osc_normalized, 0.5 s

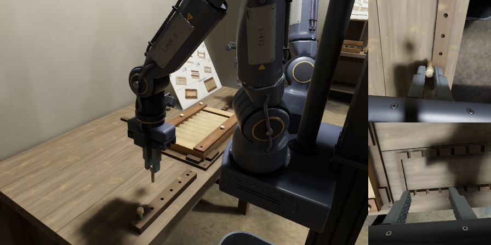R 324 -378 964, 0 0 -100, 0 -100 0, 60. L 267 343 939, 0 0 -100, -100 0 0, 13. Base. Camera -97 773 1338, 48 -76 -44, -84 -55 2

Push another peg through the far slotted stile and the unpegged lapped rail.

[0.002, 0.001, 0.000, 0.000, 0.000, 0.000, -0.08, 0.414, -0.576, 0.027, 0.004, 0.001, -0.001, 0.99, 0.000, 0.000, 0.000]
